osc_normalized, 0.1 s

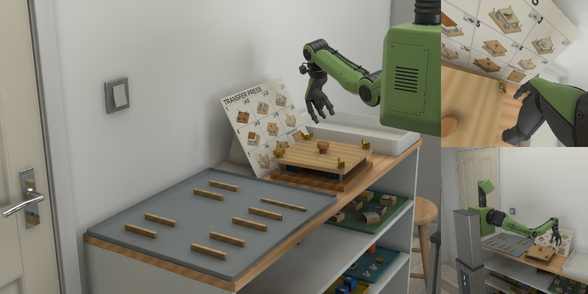R 593 -380 161, -55 -8 -83, 82 -27 -51, 45, tips 15 8 124, 21 96 125, 6 40 64, -12 91 121. Base. Camera -665 1392 766, 67 -67 -31, -72 -70 -2

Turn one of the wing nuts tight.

[0.037, 0.016, 0.003, 0.031, 0.037, 0.138, 0.06, 0.000, 0.000, 0.000, 0.000, 0.000, 0.000, 0.000, 0.000, 0.000, 0.000, 0.000, 0.000, 0.000, 0.000, 0.000]
